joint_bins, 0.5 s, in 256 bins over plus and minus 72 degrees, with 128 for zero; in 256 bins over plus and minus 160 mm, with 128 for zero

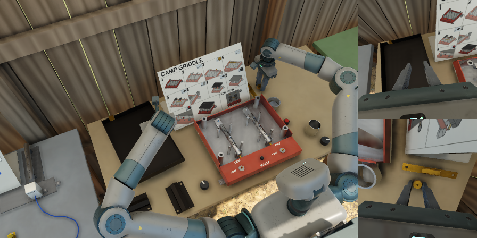R joints 117 34 -110 75 -68 92 -54, 697 -267 18, 1 0 -100, 100 3 1, 33. L joints 151 58 -115 114 -79 82 53, 567 339 194, 58 0 -82, 0 -100 0, 41. Torso joints 439. Base. Camera -149 462 1239, 55 -18 -82, -37 -93 -5

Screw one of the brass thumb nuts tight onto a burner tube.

129 128 129 127 128 130 122 39 128 128 128 128 128 128 128 81 128 128 128 128
